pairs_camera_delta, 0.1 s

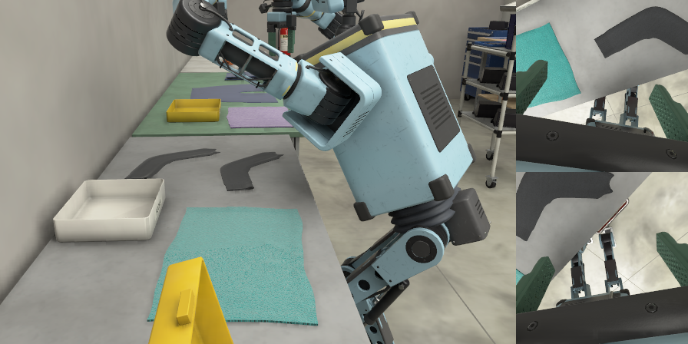R 78 -398 1575, 1 94 34, 54 -29 79, 110. L -132 -344 1310, 1 94 34, 54 -29 79, 110. Base. Camera 1330, -1 -94 -34

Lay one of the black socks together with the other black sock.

R: position x=+2 y=-1 z=-2 rotation rx=+0.1 ry=+0.0 rz=+0.1 | L: position x=+2 y=-1 z=-2 rotation rx=+0.2 ry=-0.1 rz=+0.2 | base forward=+11 left=-1 turn_left=-0.7
